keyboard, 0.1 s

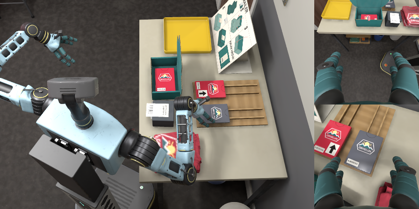R 204 1416 736, 51 83 23, 41 0 -91, 112, tips 19 -66 131, 19 66 131, -19 66 131, -19 -66 131. L -446 1249 994, 65 76 2, 4 0 -100, 112, tips 19 66 131, 19 -66 131, -19 -66 131, -19 66 131. Base. Camera 2328, -2 87 48, 100 2 0

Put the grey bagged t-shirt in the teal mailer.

R> d9 f5 w7 i1 e4 x1
